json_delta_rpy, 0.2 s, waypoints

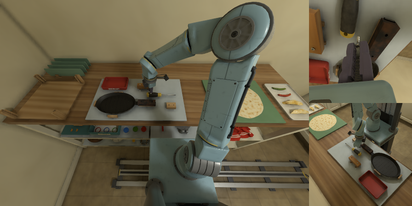R 426 211 104, 0 1 -100, -88 -47 0, 8. Camera 10 185 590, 56 0 -83, 1 -100 0

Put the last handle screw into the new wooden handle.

{"arm": {"position": {"x": 17.9, "y": 3.1, "z": 0.0}, "rotation": {"roll": 0.0, "pitch": 0.0, "yaw": -24.5}, "grip": 0.01}}
